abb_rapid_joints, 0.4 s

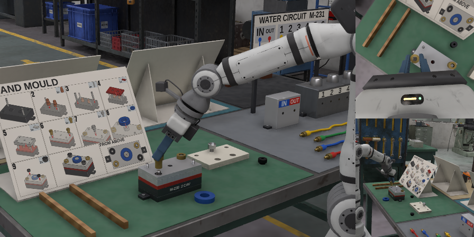R joints -35 -6 120 0 34 0, 442 269 123, 43 30 -85, 57 -82 -1, 24. Torso joints 261. Base. Camera -574 1113 624, 71 -63 -30, -66 -75 1
MoveAbsJ [-35.0,-5.8,119.9,0.5,34.3,-0.2], vmax, fine, tool0;
g_MoveTo 23.7;
Set_torso [261.5];
Set_base [0.0,0.0,0.0];

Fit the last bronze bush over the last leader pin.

MoveAbsJ [-35.1,-5.1,121.0,0.4,32.5,0.0], vmax, fine, tool0;
g_MoveTo 0.7;
Set_base [0.3,0.0,0.0];
